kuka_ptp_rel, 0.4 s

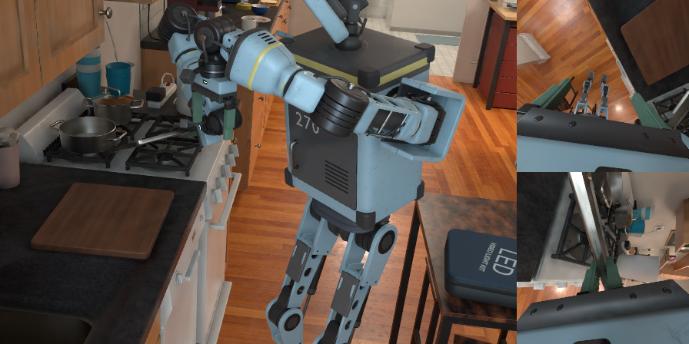R joints 127 30 -140 136 -86 111 96, 270 -354 154, -6 -89 -46, 3 -46 89, 14. L joints 116 9 -77 76 102 -109 70, 456 15 333, 0 0 -100, 0 -100 0, 110. Torso joints 510. Camera 1246 1121 876, -58 -69 -43, -78 62 6

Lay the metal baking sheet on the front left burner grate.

R: PTP_REL {A1 -9.23, A2 -3.86, A3 -6.15, A4 0.11, A5 -1.27, A6 0.40, A7 14.70}
R: GRIP(0.0)
L: PTP_REL {A1 0.11, A2 -0.08, A3 0.03, A4 -0.06, A5 0.01, A6 -0.04, A7 0.02}
